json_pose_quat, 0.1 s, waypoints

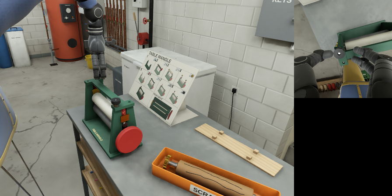R 528 180 243, -1 1 -100, -4 -100 -1, 55, tips 0 -39 164, 15 39 169, -15 37 168. Camera 447 -744 581, 29 84 -45, 95 -31 2
{"arm": {"position": [0.528, 0.180, 0.243], "rotation": [0.003, -1.000, 0.019, 0.003], "gripper": 0.055, "thumb": [0.000, -0.039, 0.164], "index": [0.015, 0.039, 0.169], "middle": [-0.015, 0.037, 0.168]}}

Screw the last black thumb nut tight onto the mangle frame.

{"arm": {"position": [0.529, 0.174, 0.244], "rotation": [0.000, -1.000, 0.014, 0.003], "gripper": 0.076, "thumb": [0.000, -0.056, 0.177], "index": [0.015, 0.048, 0.177], "middle": [-0.015, 0.045, 0.176]}}
